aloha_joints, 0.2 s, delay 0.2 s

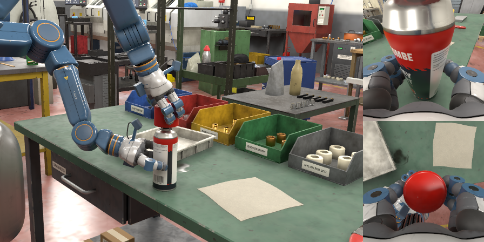R joints -15 31 -18 116 114 -18 -19, 518 -212 214, 41 -12 -90, -23 -97 2, 56, tips 0 -39 115, 15 39 117, -16 41 117. L joints 0 88 20 95 147 52 -125, 514 -209 77, 61 -76 -22, -78 -63 0, 59, tips 0 41 116, 15 -41 117, -15 -41 118. Torso joints 306. Camera -192 -1044 486, 65 71 -26, 74 -67 3
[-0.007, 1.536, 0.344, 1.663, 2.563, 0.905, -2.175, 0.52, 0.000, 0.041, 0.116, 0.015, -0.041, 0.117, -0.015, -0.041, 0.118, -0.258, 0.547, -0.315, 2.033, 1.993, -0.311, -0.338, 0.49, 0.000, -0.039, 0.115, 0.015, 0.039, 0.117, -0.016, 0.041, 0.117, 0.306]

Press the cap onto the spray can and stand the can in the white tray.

[0.002, 1.539, 0.353, 1.664, 2.560, 0.901, -2.185, 0.39, 0.000, 0.024, 0.111, 0.015, -0.026, 0.114, -0.015, -0.026, 0.115, -0.313, 0.623, -0.412, 2.039, 1.882, -0.221, -0.196, 0.36, 0.000, -0.023, 0.110, 0.014, 0.025, 0.113, -0.015, 0.025, 0.113, 0.306]
